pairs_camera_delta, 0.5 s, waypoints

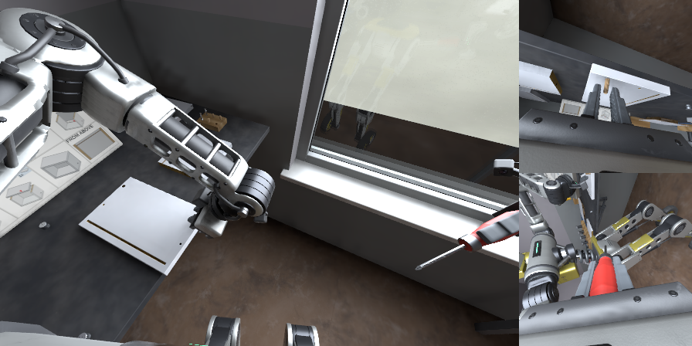R 361 103 335, -88 46 6, 31 47 83, 27. L -144 96 477, -64 32 70, -30 74 -60, 17. Base. Head 5 50. Camera 1276, 0 -64 -77

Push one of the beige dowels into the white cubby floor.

R: position x=+0 y=+0 z=+0 grip=-10 | L: position x=+0 y=-19 z=-22 rotation rx=-0.5 ry=+0.7 rz=-0.6 grip=-1
